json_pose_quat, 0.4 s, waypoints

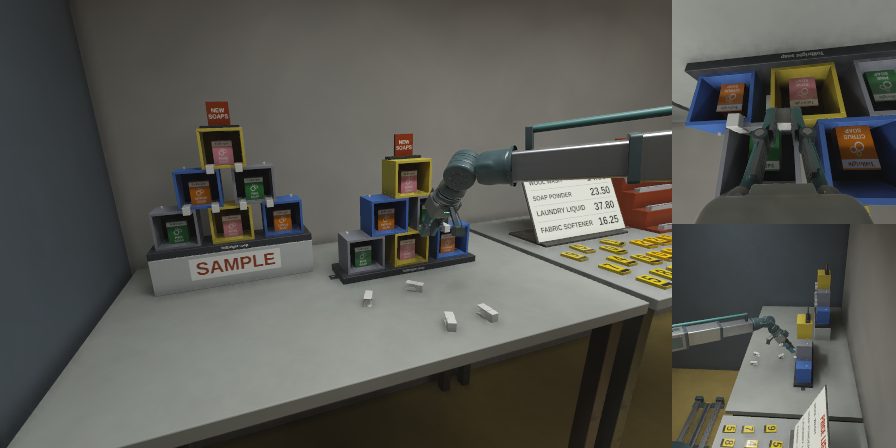R 816 415 132, 61 -4 -79, 7 100 0, 17. Base. Camera 75 904 400, 92 -27 -27, -30 -95 -4
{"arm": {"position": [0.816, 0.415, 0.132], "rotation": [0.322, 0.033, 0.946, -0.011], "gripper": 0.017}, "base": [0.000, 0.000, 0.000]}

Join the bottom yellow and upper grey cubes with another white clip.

{"arm": {"position": [0.818, 0.413, 0.131], "rotation": [0.324, -0.004, 0.946, 0.000], "gripper": 0.009}, "base": [0.000, 0.001, 0.000]}
